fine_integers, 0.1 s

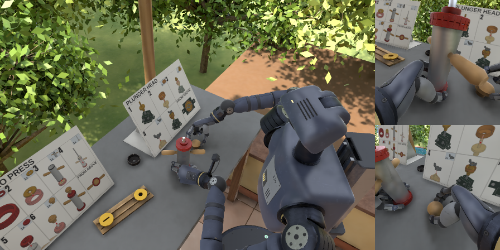R 364 -356 856, 16 59 -79, 97 -26 0, 40, tips 16 19 124, 24 74 125, 6 75 125, -10 40 61, -21 40 55. L 412 -224 839, 18 -75 -64, -98 -6 -21, 64, tips 18 -14 124, 21 -98 125, 1 -89 130, -10 -40 65, -22 -39 59. Base. Camera 384 550 1858, 2 -71 -70, -100 -6 3
36426,-35600,85600,-20983,-16118,-7250,4027,1582,1907,12427,2372,7372,12504,622,7495,12490,-960,4024,6134,-2084,4024,5523,41181,-22413,83868,17381,-18080,10165,6450,1847,-1426,12448,2145,-9838,12532,147,-8914,13020,-983,-4013,6526,-2158,-3934,5926,0,0,0

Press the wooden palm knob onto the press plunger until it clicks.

36461,-35610,85579,-20985,-16115,-7243,2527,1636,3581,12075,2280,6514,12337,619,6439,12210,-962,4024,5881,-2090,4012,5348,41232,-22400,83743,17381,-17992,10124,4970,1763,-2809,12307,2151,-9828,12534,139,-7509,12891,-989,-4025,6678,-2138,-3934,5928,24,5,1
